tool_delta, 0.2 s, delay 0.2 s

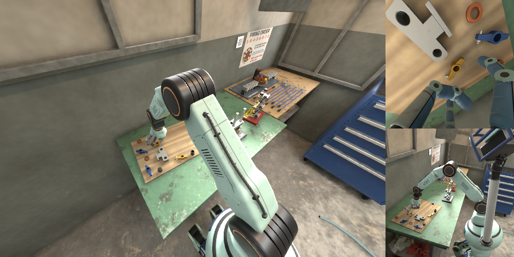R -212 648 503, -15 98 13, -77 -20 61, 101, tips 0 27 99, 59 34 147, -69 40 146. Base. Head -37 47. Camera 709, 0 73 69, 100 0 0

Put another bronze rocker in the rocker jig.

R500500500500500500484t500499498i491494500m510495502 B500500500
